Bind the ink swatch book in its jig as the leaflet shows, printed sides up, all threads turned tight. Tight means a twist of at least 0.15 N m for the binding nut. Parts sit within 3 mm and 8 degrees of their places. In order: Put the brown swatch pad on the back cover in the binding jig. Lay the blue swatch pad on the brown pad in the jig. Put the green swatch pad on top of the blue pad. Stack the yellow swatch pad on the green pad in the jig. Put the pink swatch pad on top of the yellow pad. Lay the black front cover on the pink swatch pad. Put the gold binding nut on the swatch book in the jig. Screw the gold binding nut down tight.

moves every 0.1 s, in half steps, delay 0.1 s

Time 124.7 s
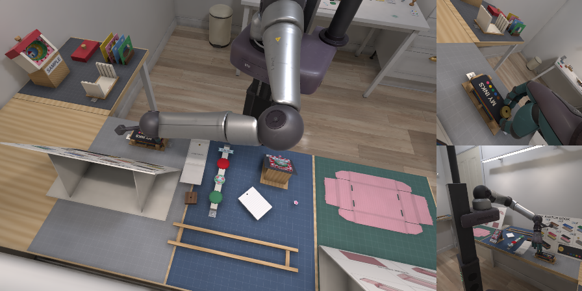C556 R451681382501600500471500596024t515527624i524566626m506566625r490540566l479539559e540597329

Rt500501500i499495499m500495500
Rt500503499i499496499m500499499
Rt500508497i499493498m500497498r500500498l500500499
Rt501514495i499492497m500495497r500500497l501500497
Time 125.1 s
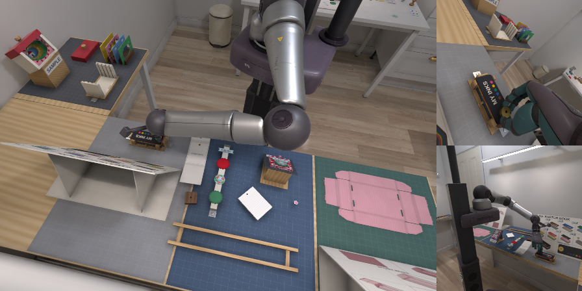C556 R451681382500600500466500594017t515529625i524561626m506561626r490540566l479539559e541596329

hold
R499500503500502500500r500500497
R499500503500516500500t500513497i498492498r500500497l500500498
R499498503500536500500l500500498
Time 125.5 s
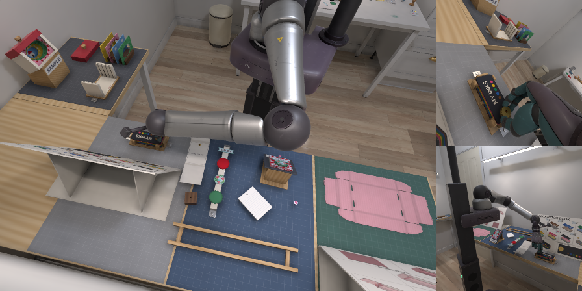C556 R451682382500600500468500595015t515530624i525561626m506560625r490540562l479540556e540597329

R499500503500568500500r500500497l500500498
R501500504500596500500t502513497r500500497l500501498
R499500504500620500500
R499500504500636500500r499501498l500501498e364488529
